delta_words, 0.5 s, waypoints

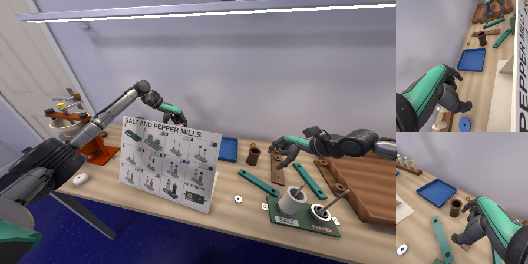R 286 388 342, -41 91 1, 4 1 100, 43, tips 15 7 124, 15 86 126, 7 44 74, -10 41 66, -22 39 59. L -105 357 494, 7 98 -16, -92 0 -39, 41, tips 15 -8 124, 15 -85 126, 6 -43 74, -10 -40 66, -22 -39 59. Base. Camera 509, -1 60 80, 100 2 0

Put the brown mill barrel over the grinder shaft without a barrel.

R left 20 down 16 away 70 tipaway 1 cw 31 open 1t500499500i500500500m500500500r500500500l500500499 L right 0 open 1t500500500i500500500m500500500r500500500l500500500 B500500500
